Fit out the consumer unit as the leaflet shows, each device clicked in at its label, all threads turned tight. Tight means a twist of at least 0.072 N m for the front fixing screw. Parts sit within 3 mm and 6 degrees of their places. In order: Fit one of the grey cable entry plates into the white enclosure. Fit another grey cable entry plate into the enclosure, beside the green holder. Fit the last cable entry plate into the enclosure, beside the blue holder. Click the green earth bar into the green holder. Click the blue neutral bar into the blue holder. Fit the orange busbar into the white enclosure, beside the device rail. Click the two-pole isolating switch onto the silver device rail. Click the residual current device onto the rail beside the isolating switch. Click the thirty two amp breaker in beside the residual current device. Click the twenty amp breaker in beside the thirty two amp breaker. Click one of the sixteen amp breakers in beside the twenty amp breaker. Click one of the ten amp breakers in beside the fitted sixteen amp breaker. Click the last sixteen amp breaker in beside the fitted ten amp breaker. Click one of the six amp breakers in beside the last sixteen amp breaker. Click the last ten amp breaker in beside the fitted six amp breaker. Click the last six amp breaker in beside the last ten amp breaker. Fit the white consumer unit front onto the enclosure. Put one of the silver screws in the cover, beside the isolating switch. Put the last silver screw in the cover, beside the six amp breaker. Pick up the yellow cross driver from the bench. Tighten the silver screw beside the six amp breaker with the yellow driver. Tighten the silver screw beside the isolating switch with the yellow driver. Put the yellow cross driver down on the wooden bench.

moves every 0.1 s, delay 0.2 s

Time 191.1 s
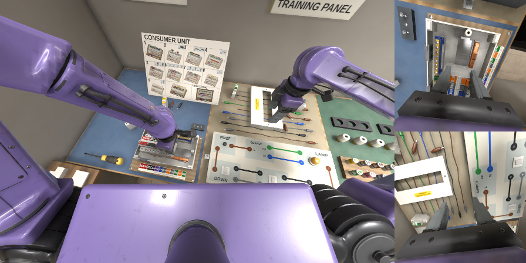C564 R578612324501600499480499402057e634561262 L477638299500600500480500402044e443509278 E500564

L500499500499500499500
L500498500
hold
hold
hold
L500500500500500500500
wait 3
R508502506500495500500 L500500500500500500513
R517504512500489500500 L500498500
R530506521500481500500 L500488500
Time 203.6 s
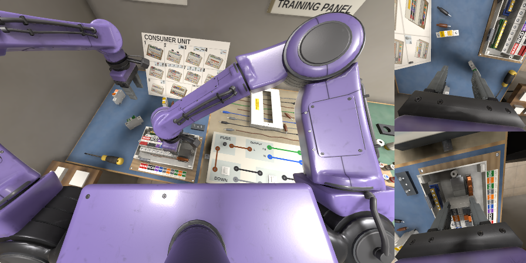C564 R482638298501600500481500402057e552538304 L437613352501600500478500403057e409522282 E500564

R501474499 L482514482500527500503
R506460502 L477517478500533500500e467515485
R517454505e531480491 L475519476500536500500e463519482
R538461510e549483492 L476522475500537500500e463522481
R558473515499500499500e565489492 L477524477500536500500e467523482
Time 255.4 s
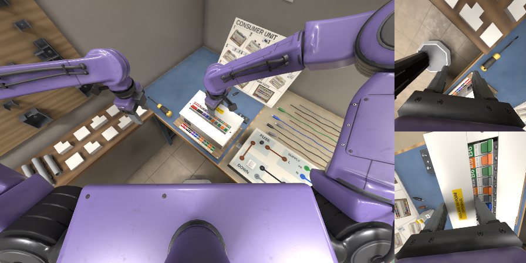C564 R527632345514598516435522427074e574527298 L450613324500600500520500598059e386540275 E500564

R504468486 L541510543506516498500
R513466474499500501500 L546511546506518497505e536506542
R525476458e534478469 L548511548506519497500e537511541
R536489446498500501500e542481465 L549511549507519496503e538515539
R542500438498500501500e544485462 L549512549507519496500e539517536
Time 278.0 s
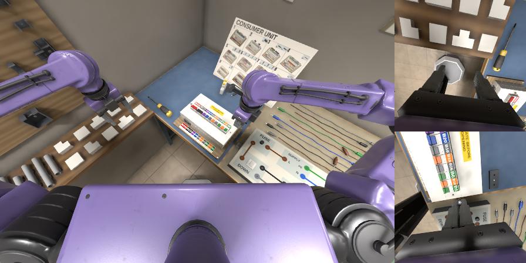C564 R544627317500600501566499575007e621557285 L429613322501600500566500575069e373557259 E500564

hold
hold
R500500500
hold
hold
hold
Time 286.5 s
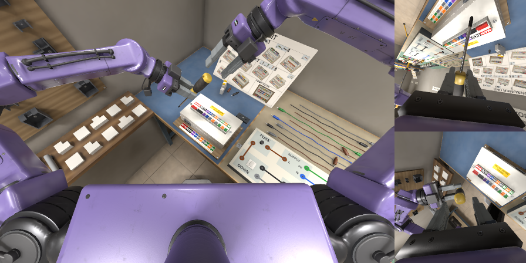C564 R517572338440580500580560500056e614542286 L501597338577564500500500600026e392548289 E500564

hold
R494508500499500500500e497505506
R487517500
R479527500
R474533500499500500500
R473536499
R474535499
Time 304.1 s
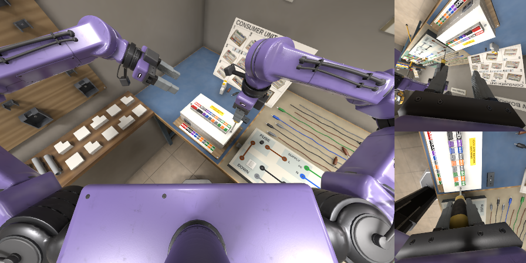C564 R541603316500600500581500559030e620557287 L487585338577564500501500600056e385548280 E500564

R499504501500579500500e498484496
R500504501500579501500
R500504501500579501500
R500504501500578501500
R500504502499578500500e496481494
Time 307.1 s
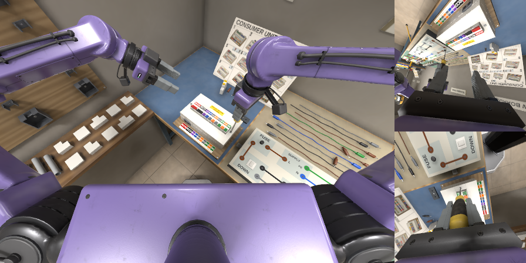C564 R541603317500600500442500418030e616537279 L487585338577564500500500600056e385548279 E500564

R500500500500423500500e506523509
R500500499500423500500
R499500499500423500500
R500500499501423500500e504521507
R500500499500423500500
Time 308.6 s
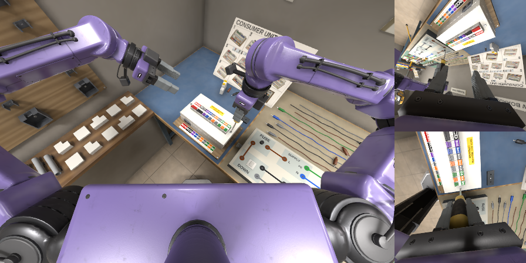C564 R542603316500600500553500585030e619561288 L487585338577564500501500600056e385548279 E500564

hold
hold
R500505501500525501500
R500504501500549501500
R500504501500570501500e500486495
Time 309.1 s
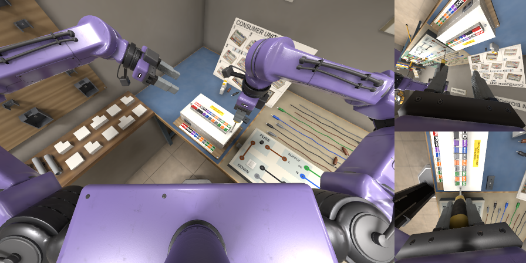C564 R542603316500600500554500584030e619561288 L487585338577564500501500600056e385548279 E500564

R499504501500577500500
R499504501500578500500
R499504501500579500500
R500504501500579500500e499482494
R500504501500579501500e499484494
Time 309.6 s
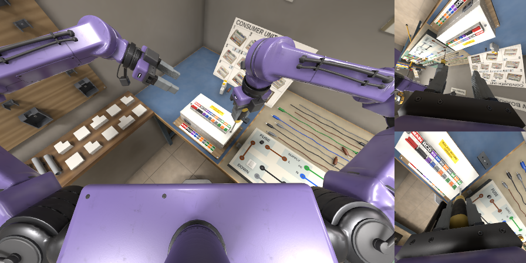C564 R541603316500600500600500508030e619553286 L487585338577564500501500600056e385548279 E500564

R501504502500579501500e498485494
R500504502499578500500e497482494
R500504502499579500500e496481494
R500504501499579500500e495480493
R501504501500579500500e496480492
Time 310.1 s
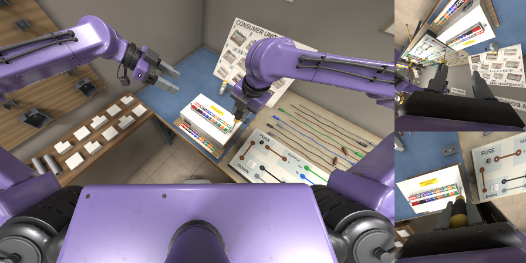C564 R541603317500600500543500410030e618546283 L487585338577564500501500600056e385548279 E500564

R501504501500579501500e495479491
R501504500500579501500e494479491
R501504500500579501500e493478490
R501504500499579501500e491477489
R501504500499579501500e489476489
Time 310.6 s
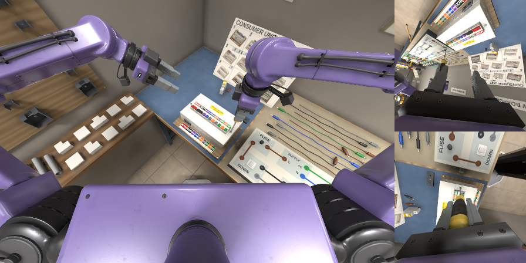C564 R541603317500600501448501414030e616537280 L487585338577564500501500600056e385548280 E500564

R501505500499579501500e488475488
R501505500499579501500e486474488
R501505500499579501500e483472486
R500504500499575501500e482473486
R500502500500555501500e486480488
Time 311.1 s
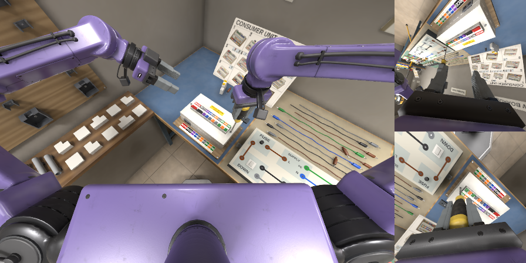C564 R542603317500600501400500507030e611526274 L487585338577564500501500600056e385548280 E500564

R500500500500527500500
R500499500500488500500
R500499501500456501500e514519509
R500499501500434501500
R500500501500426500500e519530515
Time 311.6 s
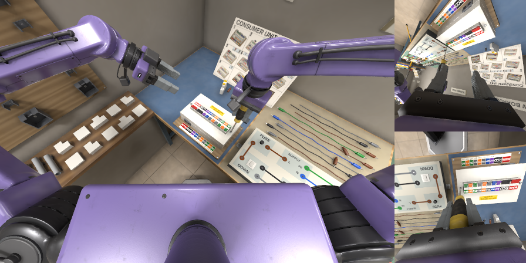C564 R542603316500600500414500550030e609523272 L487585338577564500501500600056e385548279 E500564

R500500501500424500500
R500500500500423500500e514528514
R499500500500423500500
R499500500500423500500e510526512
R500500500500423500500
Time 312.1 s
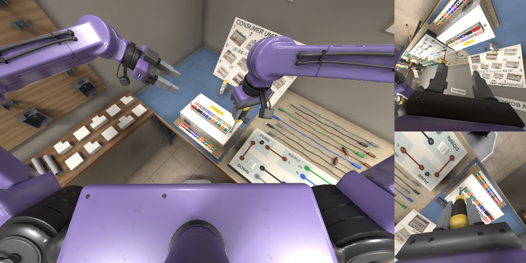C564 R542603316500600500419500441030e615534278 L487585338577564500500500600056e385548279 E500564

R500500500500423500500
R500500500500423500500e506522509
R499500500501423500500
R499500499501423500500
R500500499501423500500e503521508
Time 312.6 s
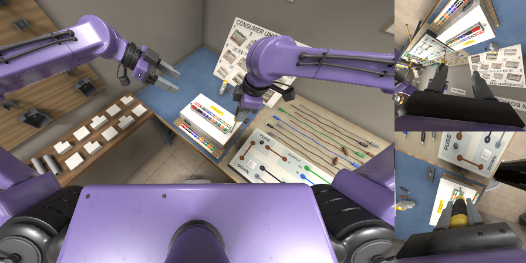C564 R542603317500600500505500400030e618544282 L487585338577564500500500600056e385548279 E500564

R500500499500423500500
R500500499500423500500
R500500499500423500500e502521507
R500500499500423500500
R500500499500423500500
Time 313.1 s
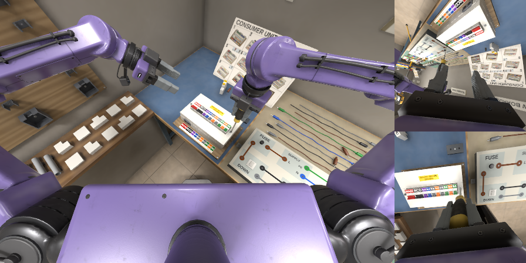C564 R541603316500600500591500459030e619551285 L487585338577564500501500600056e385548279 E500564

R500500500501423500500e501520506
R501500500501423500500
R501501499500427500500
R501503500500448500500
R500505500500471500500
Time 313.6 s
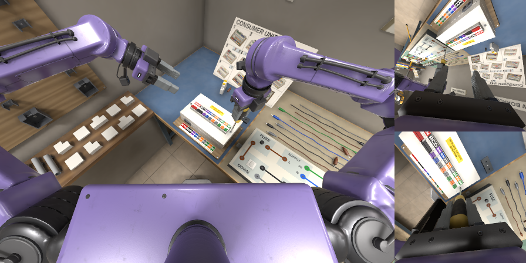C564 R541603316500600500578500562030e620559287 L487585338577564500501500600056e385548279 E500564

hold
hold
hold
hold
R500504501500525500500e501499499
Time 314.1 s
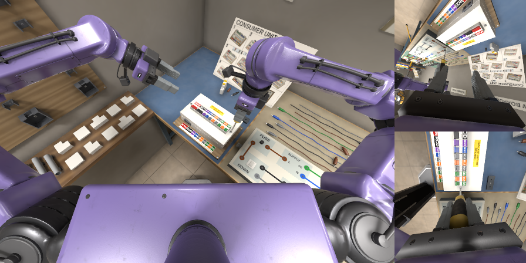C564 R542603316500600500551500586030e620561288 L487585338577564500501500600056e385548280 E500564

R500504501500550500500e502493497
R500504501500570500500e501488496
R500504501500577500500
R500504501500578500500
R500504501500579500500
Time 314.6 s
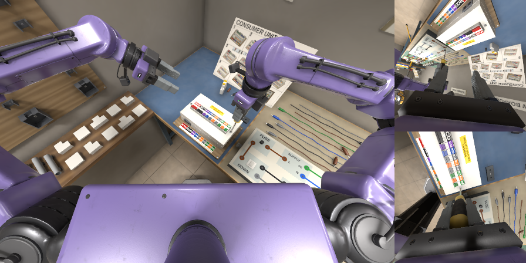C564 R542603316500600500592500540030e620558287 L487585338577564500501500600056e385548280 E500564

R500504501500579500500e498483495
R500504502500579500500
R500504502500579500500
R500504502499579500500e496481495
R501504502500579500500e496481494
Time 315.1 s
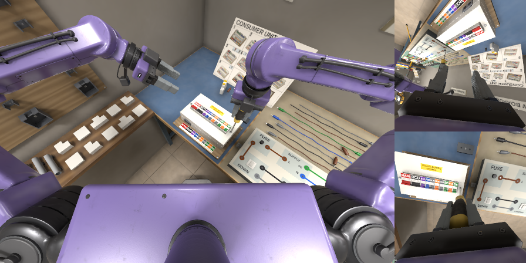C564 R541603317499600500584501445030e619550284 L487585338577564500501500600056e385548279 E500564

R501504501499579500500e496482494
R501504501500578500500e496481493
R501504501500578500500e495480492
R501504501499578500500e493479492
R501504501499579500500e492478491
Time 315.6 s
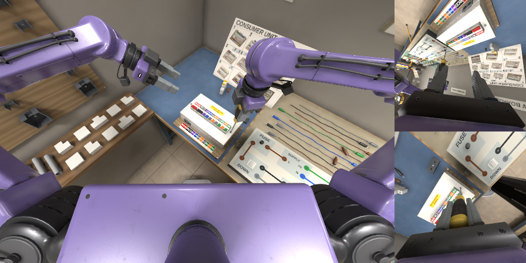C564 R541603317500600501490500401030e618542281 L487586338577564500501500600056e385548279 E500564

R501504501499579500500e492477490
R501505500500579500500e491476489
R501505500500579500500e489475489
R501505499500579501500e487473487
R501505500500579501500e485473486
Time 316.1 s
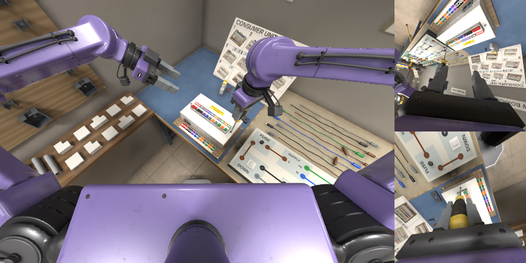C564 R542603317500600500407500463030e614532277 L487585338577564500501500600056e385548279 E500564

R501504500500575501500e484473486
R501502500499555501500
R500500501500527500500
R500499501500488500500
R500499501500456500500e512518509
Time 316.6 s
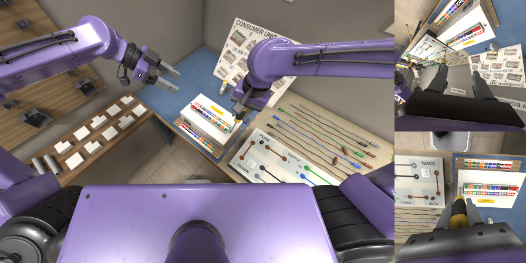C564 R542603317500600500417500556030e609523272 L487585338577564500501500600056e385548279 E500564

R500499501500435501500
R500500501500426500500e518530514
R500500501500424500500
R500500500500423500500
R499500500500423500500e510525512
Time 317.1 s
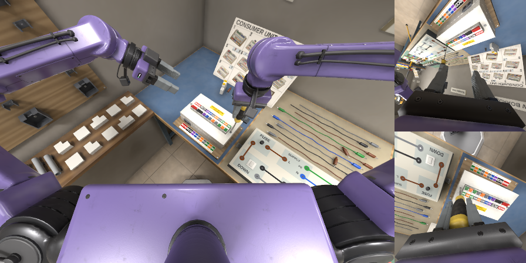C564 R542603317500600500400500492030e614531276 L487585338577564500500500600056e384548279 E500564

R499500500500423500500
R499500500501423500500
R500500500500423500500e507523510
R499500499500423500500
R499500499500423500500
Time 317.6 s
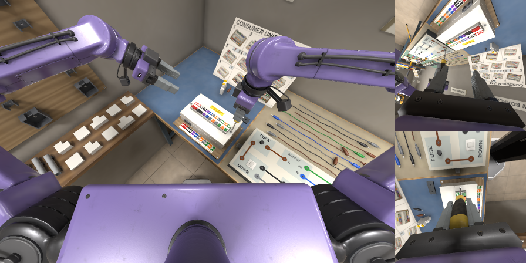C564 R541603317500600500472500404030e617541281 L487585338577564500501500600056e385548279 E500564

R499500499500423500500e504521508
R500500499501423500500
R500500499501423500500
R500500499501423500500e502521507
R500500499500423500500
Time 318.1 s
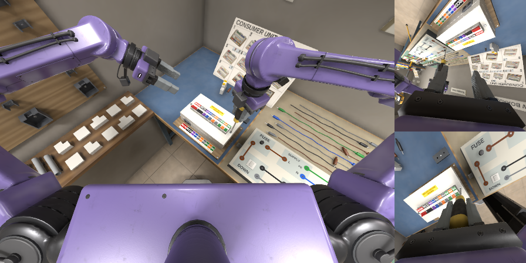C564 R541603316500600500565500424030e619549284 L487585338577564500500500600056e385548279 E500564

R501500499500423500500
R501500500500423500500e501520506
R501500500500423500500
R501500500501423500500
R501501500501427500500e501520504
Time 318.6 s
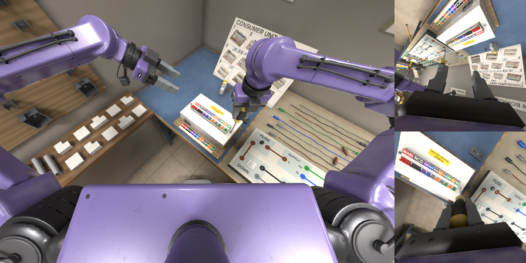C564 R542603316500600500597500523030e620558286 L487585338577564500501500600056e385548279 E500564

R501503500501447500500
R500505500
hold
hold
R500504501500500500500
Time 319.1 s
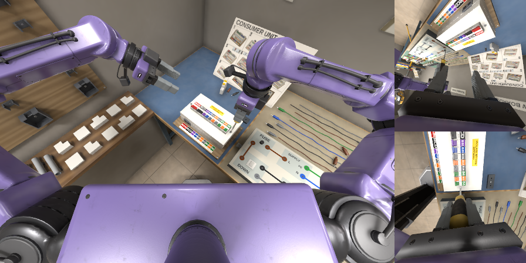C564 R542603316499600500552500585030e620563288 L487585338577564500501500600056e385548279 E500564

hold
hold
hold
R500504500500525500500
R500504501500549500500e501491497
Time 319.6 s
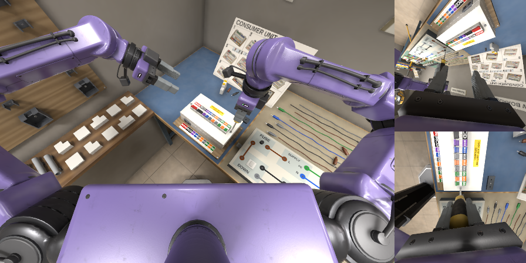C564 R542603316500600500551500586030e620563288 L487585338577564500501500600056e385548279 E500564

R500504501500570500500e500485496
R499504501500577500500e499483496
R499504501500579500500e499481495
R500504501500579500500e498482495
R500504502500579500500e499481494
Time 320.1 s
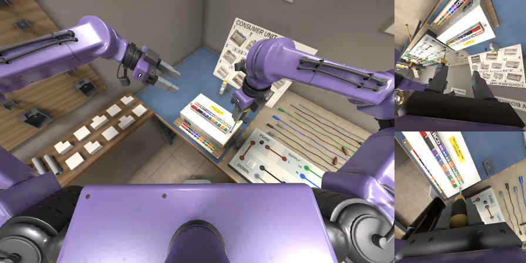C564 R542603316499600500595500530030e620557287 L487585338577564500501500600056e385548279 E500564

R500504502500578500500e498482495
R500504502500578500500e498481494
R501504502500579500500e497481494
R501504502500579500500e497481493
R501504501500579500500e496480493
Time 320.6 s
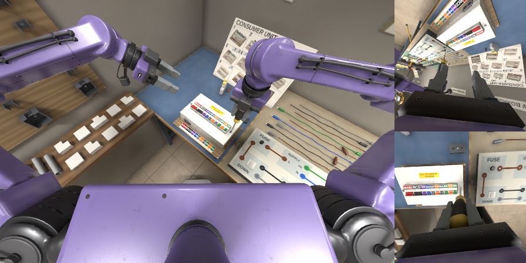C564 R541603317500600500570501429030e619549284 L487585338577564500501500600056e385548280 E500564

R501504501500579500500e495480493
R501504501500579500500e495479492
R502503501499579500500e494479492
R502504501499579500500
R502504501499579500500
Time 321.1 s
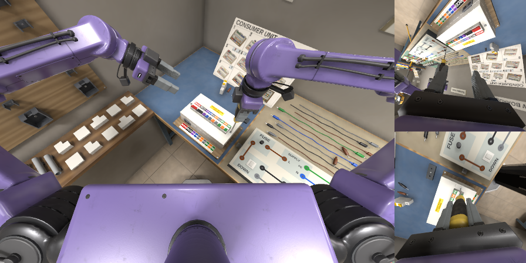C564 R541603317500600501468501405030e617541281 L487585338577564500501500600056e385548279 E500564

R501503500500579500500e491476490
R501502499500578500500
R501502499500576500500
R500500501500483500500
hold
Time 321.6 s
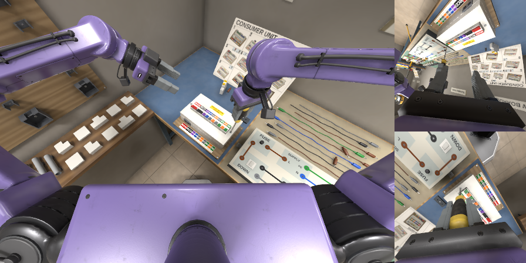C564 R542604317500600501401500484030e613531276 L487585338577564500501500600056e385548279 E500564

hold
hold
hold
hold
R500502500
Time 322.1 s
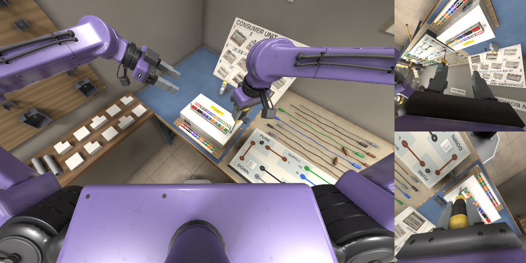C564 R542604317500600500408500461030e614533277 L487585338577564500501500600056e384548279 E500564

R500504500500501500500e502505502
R501505500500509500500
R501505499500518501500
R501505500500524501500
R501505500500524500500
